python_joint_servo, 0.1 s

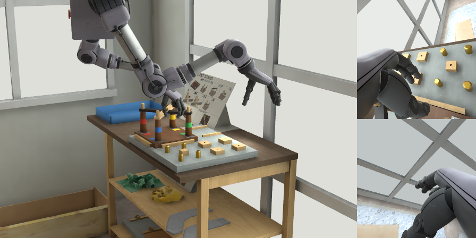R joints 22 -10 96 -10 -81 -1, 586 -210 1235, 0 0 -100, 100 0 0, 96, tips 15 -12 123, 26 105 124, 5 106 125, -16 106 122, -40 102 103. L joints -22 36 101 54 -44 -34, 346 403 1036, 0 0 -100, -87 50 0, 48, tips 15 -15 124, 23 -79 125, 5 -78 125, -11 -40 66, -27 -38 59. Torso joints 791. Base. Camera -13 -2114 1716, 15 95 -27, 99 -15 0
right.servo_j([0.389, -0.178, 1.676, -0.175, -1.417, -0.019])
right.gripper.move(0.096)
right.move_thumb(0.015, -0.012, 0.123)
right.move_index(0.026, 0.105, 0.124)
right.move_middle(0.005, 0.106, 0.125)
right.move_ring(-0.016, 0.106, 0.122)
right.move_little(-0.040, 0.102, 0.103)
left.servo_j([-0.379, 0.633, 1.763, 0.947, -0.774, -0.586])
left.gripper.move(0.048)
left.move_thumb(0.015, -0.015, 0.124)
left.move_index(0.023, -0.079, 0.125)
left.move_middle(0.005, -0.078, 0.125)
left.move_ring(-0.011, -0.040, 0.066)
left.move_little(-0.027, -0.038, 0.059)
torso.move(0.791)
base.move(0.000, 0.000, 0.000)

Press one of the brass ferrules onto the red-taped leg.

left.servo_j([-0.399, 0.482, 1.779, 0.812, -0.788, -0.607])
left.gripper.move(0.044)
left.move_thumb(0.015, -0.017, 0.124)
left.move_index(0.024, -0.077, 0.125)
left.move_middle(0.005, -0.076, 0.125)
